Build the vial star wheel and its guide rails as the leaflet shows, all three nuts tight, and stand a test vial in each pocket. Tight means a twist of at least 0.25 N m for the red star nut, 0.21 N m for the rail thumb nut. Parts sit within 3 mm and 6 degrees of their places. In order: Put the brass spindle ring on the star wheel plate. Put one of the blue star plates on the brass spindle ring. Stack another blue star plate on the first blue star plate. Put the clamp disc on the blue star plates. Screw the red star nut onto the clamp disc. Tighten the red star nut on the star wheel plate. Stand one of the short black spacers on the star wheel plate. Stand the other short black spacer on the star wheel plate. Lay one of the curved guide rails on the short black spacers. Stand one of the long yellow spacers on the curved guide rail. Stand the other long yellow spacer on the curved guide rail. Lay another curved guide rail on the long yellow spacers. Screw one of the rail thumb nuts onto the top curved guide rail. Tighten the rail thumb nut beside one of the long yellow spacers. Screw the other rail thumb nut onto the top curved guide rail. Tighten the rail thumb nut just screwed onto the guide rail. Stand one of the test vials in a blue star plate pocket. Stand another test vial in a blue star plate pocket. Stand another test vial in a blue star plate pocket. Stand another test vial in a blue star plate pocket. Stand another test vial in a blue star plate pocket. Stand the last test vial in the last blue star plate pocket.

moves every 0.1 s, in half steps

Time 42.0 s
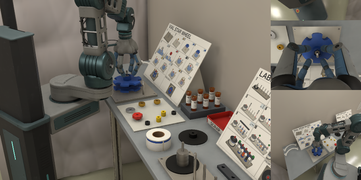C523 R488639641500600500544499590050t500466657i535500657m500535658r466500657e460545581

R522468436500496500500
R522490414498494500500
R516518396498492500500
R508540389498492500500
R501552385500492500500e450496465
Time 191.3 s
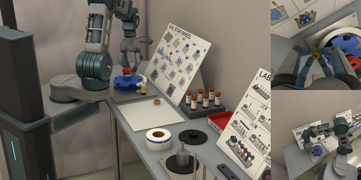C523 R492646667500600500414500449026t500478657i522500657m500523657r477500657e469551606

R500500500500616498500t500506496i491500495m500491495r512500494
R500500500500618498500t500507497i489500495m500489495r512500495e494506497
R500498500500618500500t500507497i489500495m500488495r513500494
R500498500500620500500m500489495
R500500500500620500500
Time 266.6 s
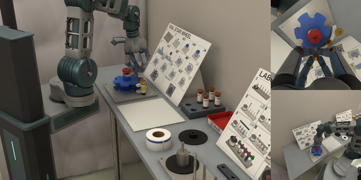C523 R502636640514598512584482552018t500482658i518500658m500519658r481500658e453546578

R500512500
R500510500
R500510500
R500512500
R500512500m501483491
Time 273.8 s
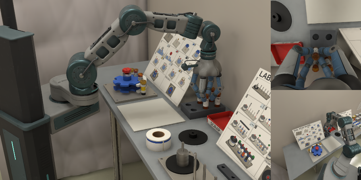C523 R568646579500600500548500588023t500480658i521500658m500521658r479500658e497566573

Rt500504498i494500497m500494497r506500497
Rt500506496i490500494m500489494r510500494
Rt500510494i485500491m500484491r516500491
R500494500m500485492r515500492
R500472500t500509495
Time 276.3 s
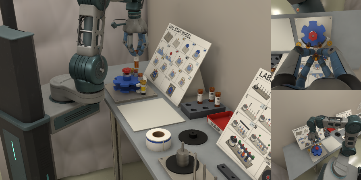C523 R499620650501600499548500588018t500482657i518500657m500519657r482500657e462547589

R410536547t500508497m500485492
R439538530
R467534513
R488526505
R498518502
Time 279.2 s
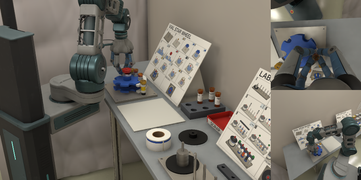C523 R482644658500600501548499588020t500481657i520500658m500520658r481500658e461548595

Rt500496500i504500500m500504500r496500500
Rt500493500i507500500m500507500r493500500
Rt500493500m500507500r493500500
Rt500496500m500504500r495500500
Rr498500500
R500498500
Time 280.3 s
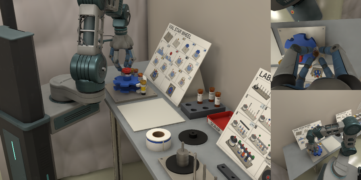C523 R482640657500600501548499588035t500473657i527500658m500527658r473500658e461547593

R537440470504500500500
R561458448508500497500
R579478426510500497500
R588492415512500497500
R592502409512500497500
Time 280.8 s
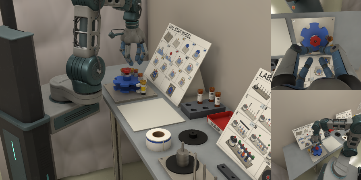C523 R499628643502600508548492588035t500473657i527500658m500527658r473500658e458545580

R591506405512500497500
R591506403510500499500
R589508403510500499500
R589508403510500497500e522516476
R589508403510500497500
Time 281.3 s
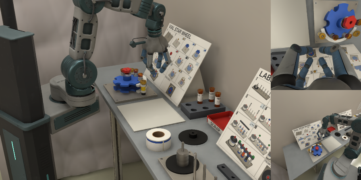C523 R522630618503598518547483587035t500473657i527500658m500527658r473500658e460547573

R589508403512500497500
R594510407512502497500
R598510410512502497500
R601510416514500497500
R600516436514500497500
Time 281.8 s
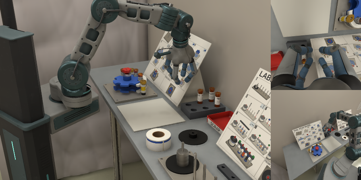C523 R544632596505596527547474584035t500473657i527500658m500527658r473500658e477554565

R595518461516502496500
R575516489514502495500
R551516507
R525512514502500498500
R511510509
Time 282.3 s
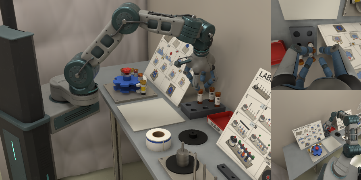C523 R563636591507593537546464581035t500473657i527500658m500527658r473500658e493562562

Re502510496
R500504500
hold
hold
hold
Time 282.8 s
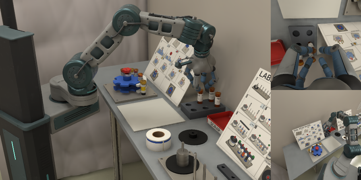C523 R564638591507593537546464581035t500473657i527500658m500527658r473500658e494563562

hold
R500502500
R500506500
R500508500
R500510500
R500512500
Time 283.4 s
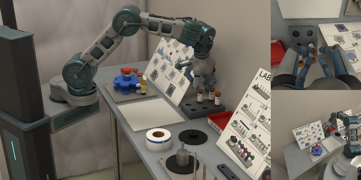C523 R564639591507593537546464581035t500473657i527500658m500527658r473500658e494564562

R500512500
R500512500
R500512500
R500512500
R500512500
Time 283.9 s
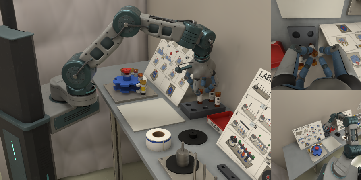C523 R564642591507593537546464581035t500473657i527500658m500527658r473500658e494564562

R500512500
R500512500
R500510500
R500510500
hold
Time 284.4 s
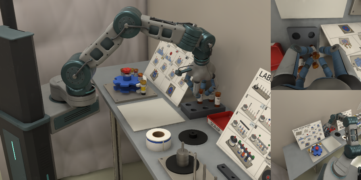C523 R564645591507593537546464581035t500473657i527500658m500527658r473500658e494565562

hold
hold
Rt500510500i489500500m500489500r511500500
Rt500512500i488500500m500488500r512500500
Rt500509500i491500500m500491500r509500500
Rt500502498i496500497m500495497r504500497
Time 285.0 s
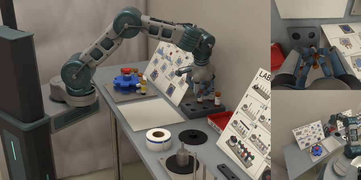C523 R564646591507593537546464581022t500480658i520500658m500521659r480500658e494565562

Rt500505496i491500494m500488493r509500494
Rt500509494i486500491m500484490r514500491
R500490500t500509495i487500493m500486492r513500493
R500468500
R492454501500506502500r512500494
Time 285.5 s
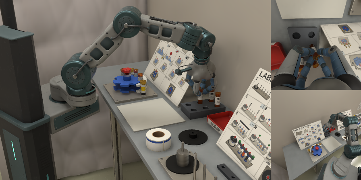C523 R564643591507593537546464581020t500481656i519500657m500519657r481500657e494564562

R474458496496518504500
R446466499493534507500
R412474506489556509500
R389480519489568509500
R378484530489568507500
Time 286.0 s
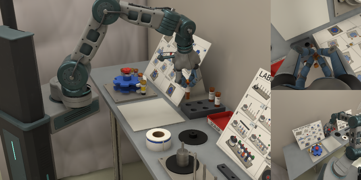C523 R548635592514595527575472560020t500481656i519500657m500519656r481500657e472552565

R381484541490562505500
R384486551492556503500
R385488557494554503500
R387488561494552501500
R390488565496550500500e444498477
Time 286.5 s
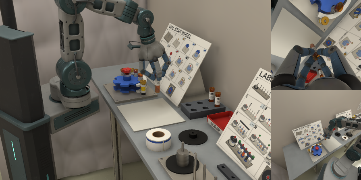C523 R518631605523597511596475516020t500481656i519500656m500519656r481500657e443544565

R392488569498548498500e470502477
R392490573498548496500e502502484
R397490578498548496500e543502492
R405494577500546496500e576500517
R417496574499542494500e593500543
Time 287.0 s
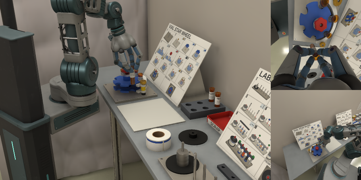C523 R491629623529596499592471474020t500481656i519500656m500519656r481500657e447545562

R424496571499540492500e604500577
R425498581499544492500e591500616
R423502594501550490500e554496650
R436506582501536490500e521498633
R457506556499516494500e506500586
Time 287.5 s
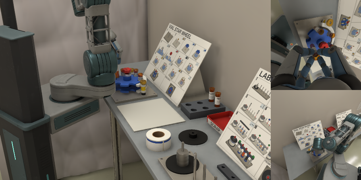C523 R473628643535593487573464442020t500481656i519500656m500519656r481500657e464544590

R482508526500504500500e506500540
R495508511e507500513
R498506502e508500501
Re508500499
hold
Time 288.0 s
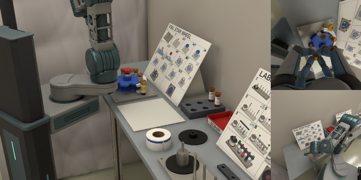C523 R470630646535593487572464440020t500481656i519500656m500519656r481500657e466544595

hold
R504504500503500512500e510500477
R506508499506500520500i488499494r512499494
R506518497505500516500
R502528498i488499494r512499494
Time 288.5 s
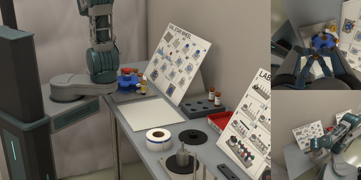C523 R471632646527596489575472439020t500481656i519500656m500519656r481500657e467544590

R498540500i488499494r512499494
R500546500i488499494r512499494
R502538498i488499494r512499494
R504528500502500502500i488499494r512499494
R504520500i488499494r512499494
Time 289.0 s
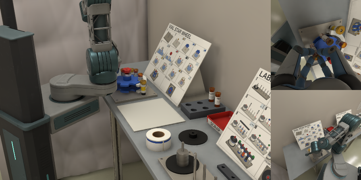C523 R471641646526596489575473439020t500481656i519500656m500519656r481500657e465544592

R504514498i488499494r512499494
R502510500i488498494r512498494
R502508500i488498494r512498494
Ri488498494r512498494
Ri488498494r512498494
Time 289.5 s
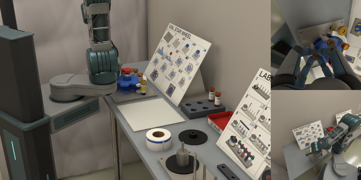C523 R472644646526596490575474439020t500481656i519500656m500519656r481500657e465544593

R500500500i488498494r512498494
Ri488498494r512498494
Ri488498494r512498494
Rt500504498i494499497m500494497r506499497
Rt500499500i501500500m500499500r501500500
Rt500498500i502500500m500502500r498500500
Rt500496500i504500500m500504500r496500500
Rt500496500i504500500m500504500r496500500
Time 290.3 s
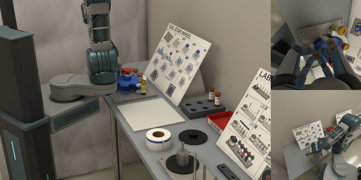C523 R472644646526596490575474439026t500477657i522500657m500522657r479500657e465544593

Rt500497500
Rt500498500i503500500m500503500r496500500
Rt500498500i503500500
R500498500t500498501m500502501
R500496500m500502501r498500501
R500484500i501500501
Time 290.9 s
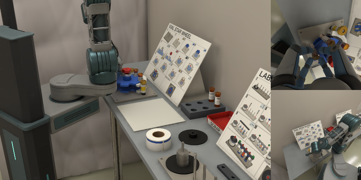C523 R472644646526596490575474439034t500473657i526500657m500526657r474500657e465544593

R500466500
R506452495498498500500
R517444486498496500500
R541448468496486502500
R567460447493468507500
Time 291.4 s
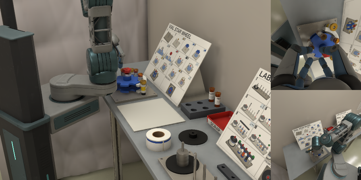C523 R476632643525596491578474443035t500473658i527500658m500527658r473500658e467545584

R590474429491456511500
R599488420491450511500
R601496416491448511500
R601502416491448511500
R601504416493448511500
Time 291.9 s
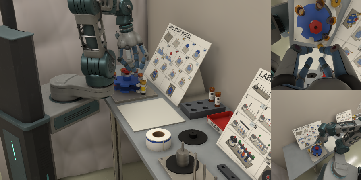C523 R500629623517598493597482484035t500473658i527500658m500527658r473500658e455547568

R603504416495446509500
R602504414495446509500
R604506416495448509500
R607508422497448508500
R609508423497446508500
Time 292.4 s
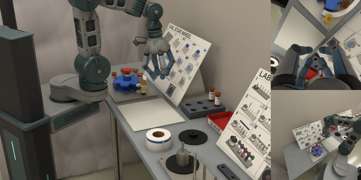C523 R526630602510599496595492531035t500473658i527500658m500527658r473500658e457544576

R612510427497446508500e589514510
R614512435499446506500
R619516444499446506500
R624518456501446506500
R628522470501448506500
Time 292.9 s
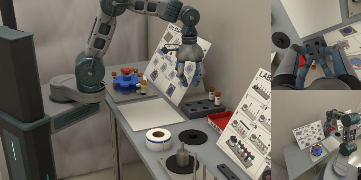C523 R556633586503600499569499572035t500473658i527500658m500527658r473500658e484551578

R628524478501450506500
R611524489500462504500
R582522500500480500500
R547516504
R520512502
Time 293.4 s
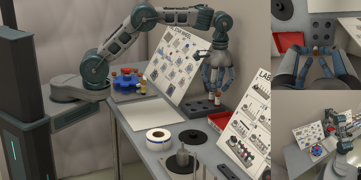C523 R579638582499600500547500588035t500473658i527500658m500527658r473500658e508566581

R506510503
hold
hold
R500500500
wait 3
R500502500
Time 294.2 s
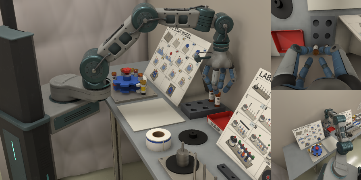C523 R580639583500600500548500588035t500473658i527500658m500527658r473500658e508566581

R500506500
R500510500
R500510500
R498510500
R498512500
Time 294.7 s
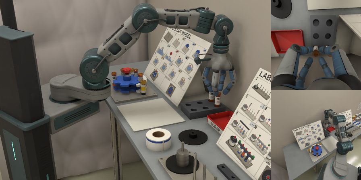C523 R580641583500600500548500588035t500473658i527500658m500527658r473500658e509566581

R500512500
R500512500
R500512500
R500512500
R500512500
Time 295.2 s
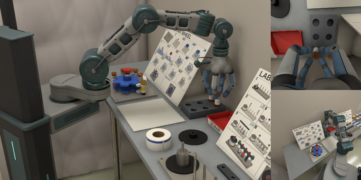C523 R580644583500600500548500588035t500473658i527500658m500527658r473500658e509567581

R500508500
hold
hold
Rt500507500i492500500m500492500r508500500
Rt500512500i487500500m500488500r513500500
Rt500510500i491500500m500491500r510500500
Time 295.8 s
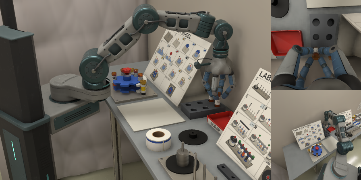C523 R580646583500600500548500588029t500476658i524500658m500524658r476500658e509567581

Rt500504498i493500497m500494497r507500497
Rt500506495i489500493m500489493r511500493
Rt500509494i484500491m500484491r516500491
R500496500i485500492r515500492
R500476500i486500493m500486493
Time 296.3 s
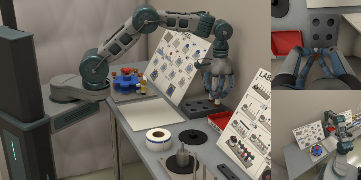C523 R580645583500600500548500588018t500481656i518500657m500519657r481500657e509567581

R494456499
R470448497500498500500
R439450496500494500500e440458482
R407454499500488500500
R386460503500484502500
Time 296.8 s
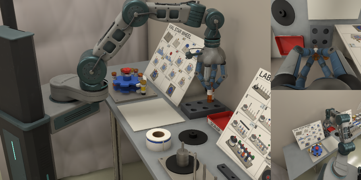C523 R569634582501600500544500590018t500481656i518500657m500519657r481500657e497558579

R377468516500482502500
R376474526500482502500
R377480538500482502500
R382484549500482502500
R387490561500482504500
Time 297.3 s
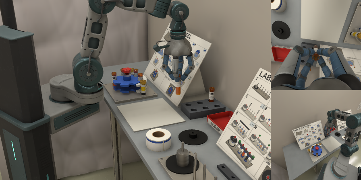C523 R541628588501600499531500595018t500481656i518500657m500519657r481500657e468546576

R390494569502480504500
R393498575502480504500
R393500576500482502500
R395502578500482502500
R395502578500482502500
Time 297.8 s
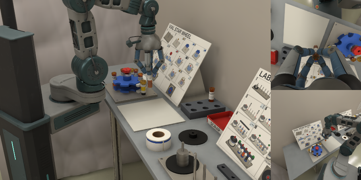C523 R510627608502600500513500599018t500481656i518500657m500519657r481500657e450544571

R395502576500482504500
R393504575500482504500
R392504573502484504500e516502476
R396506566502486502500
R420508546
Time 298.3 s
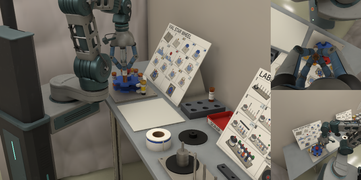C523 R483628627502600500499500600018t500481656i518500657m500519657r481500657e451546564

R452510529500496504500
R479510514
R492508505
hold
hold
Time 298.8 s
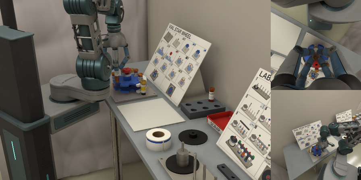C523 R476630630500600500497500600018t500481656i518500657m500519657r481500657e454546564

hold
R500504500502500500500
R500510500504500500500t500507497
R500520500
R500530500
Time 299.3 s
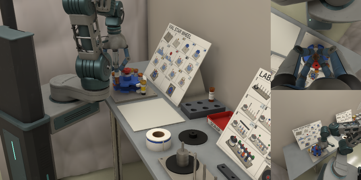C523 R476632630500600502497498600018t500481656i518500657m500519657r481500657e453546564

R500540500
R500544500e500492520
R500538502e498492522
R502530502e500494518
R504520504e501496512
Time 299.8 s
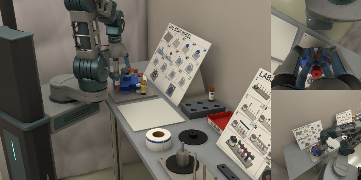C523 R476642631500600501497499600018t500481656i518500657m500519657r481500657e454545569

R504514504e499498510
R500510502e499498508
R500508500
hold
hold
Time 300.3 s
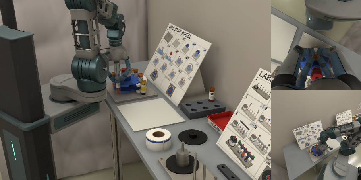C523 R477645631500600502497498600018t500481656i518500657m500519657r481500657e454544571

hold
Rt500506498i489500495m500489495r511500495
Rt500502499i496500498m500496498r504500498
Rt500499500i501500500m500501500r499500500
Rt500497500i503500500m500503500r497500500
Rt500495500i505500500m500505500r495500500
Rt500493500i508500500m500507500r493500500
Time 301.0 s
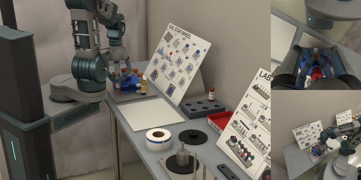C523 R477644631500600502497498600025t500478657i521500657m500522657r478500657e454544571

Rt500495500i506500500
Rm500503500r497500500
Ri501500500
R500498500t500500501
R500492500
R500474500
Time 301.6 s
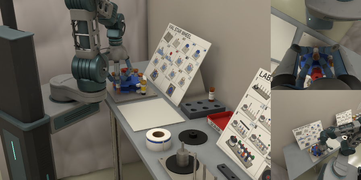C523 R477644631500600502497498600035t500473658i527500657m500527657r473500657e454544571

R502460498
R513458485500502500500
R529466465502504500500
R554478439504508500500
R579490418506510501500
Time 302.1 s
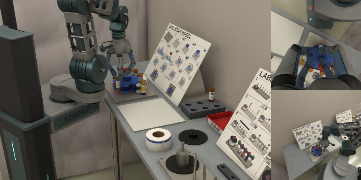C523 R483635624500600504500496600035t500473658i527500657m500527657r473500657e448545564

R594498413506512501500
R603500416506512501500
R607502422506512499500
R612502427506512499500
R614502433506510499500
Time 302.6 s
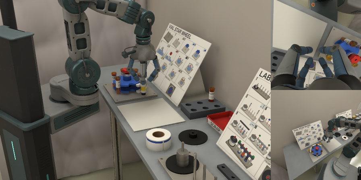C523 R509635603499599510510490599035t500473658i527500657m500527657r473500657e449544569

R617504439506510499500
R619504442506510499500e595518501
R622504448506512499500e602526494
R624504454506512501500e608534494
R627504466506512501500e614540495
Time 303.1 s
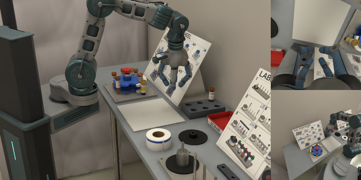C523 R540635588498599517519484597035t500473658i527500657m500527657r473500657e474549569

R631504480506512501500
R630504498508512501500
R623506526508514501500
R607508548508514501500
R571508553
